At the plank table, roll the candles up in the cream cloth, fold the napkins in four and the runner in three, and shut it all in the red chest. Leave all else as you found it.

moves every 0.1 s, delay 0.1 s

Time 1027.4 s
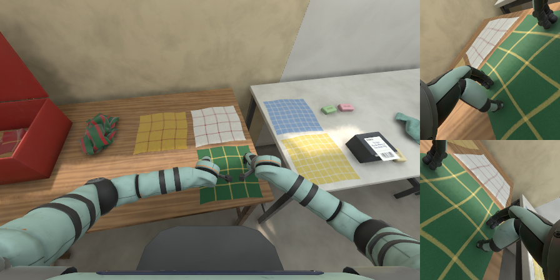C554 R541663336500600500491500600039t513514605i518566605m503566605e597610261 L499664332500600500509500400040t513487605i518434605m503434606e430606286 E500552

hold
hold
hold
R499498500
R498498500
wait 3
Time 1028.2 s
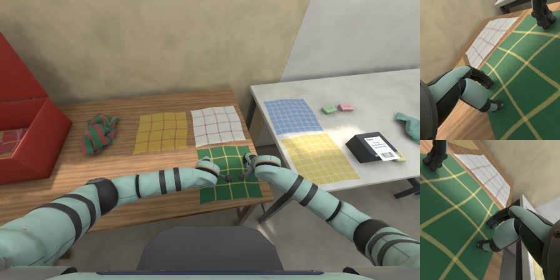C554 R541663336500600500491500600039t513514605i518566605m503566605e596610261 L499664332500600500509500400040t513487605i518434605m503434606e430606286 E500552

R500499499 L499499499
R500501499 L499500499
R500502499 L500502499
R499502499 L500502499
R499502499 L500503499
R500503499
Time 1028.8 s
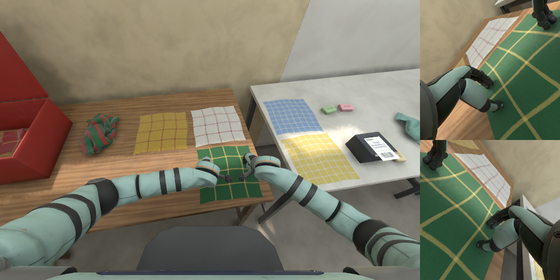C554 R541664336500600500491500600039t512514605i518566605m503566605e596611261 L499664332500600500509501400040t513487604i518435605m503435605e431606286 E500552

Rt501499500
Rm501499500
Ri500499500
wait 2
Rt501505500i500495500m500495500 Lt500494500i500505500m500505500
hold
R500502499i500495500 L499502499i500505500m500505500
Rt501505500i500495500m500495500 L499502499t500495500i500505500m500505500
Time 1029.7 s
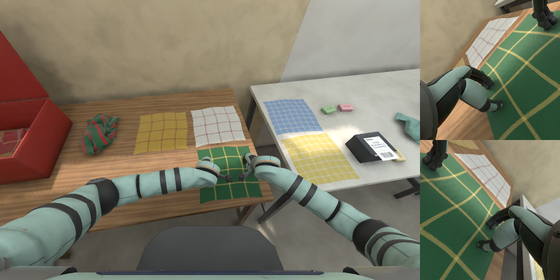C554 R541664336500600500491500600034t512515604i517562605m504561605e596611262 L499664333500600500509500400034t512485605i518438605m503438605e431606286 E500552

Ri500495500 Lt500495500i500505500m500505500
Rt500504500i500495500m500495500 Li500505500m500505500
Rt500505500i500494500m500495500 L499503499t500495500i500506500m500505500
Rt500505500i500494500m500495500 Lt501495500i500506500m500505500
Rt500505500i500494500m500495500 Lt501494500i500506500m500505500
